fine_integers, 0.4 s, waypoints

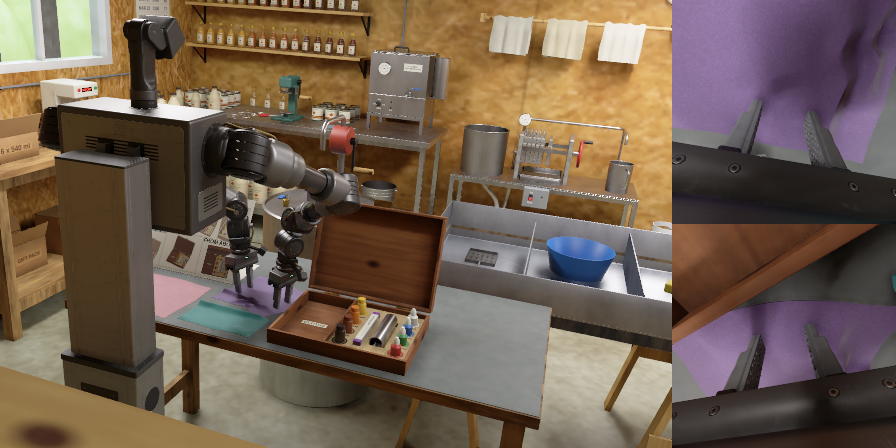R 473 -198 14, 3 9 -100, -95 30 0, 44. L 525 -38 15, -4 -13 -99, -95 30 0, 46. Base. Camera -1246 -895 924, 90 28 -32, 31 -95 6
47307,-19757,1437,-18059,24709,888,4426,52504,-3763,1462,17906,-24418,1311,4621,0,0,0

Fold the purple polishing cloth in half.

47324,-19780,1281,-18218,24577,845,4020,52503,-3752,1240,18035,-24339,1368,4014,24,0,9
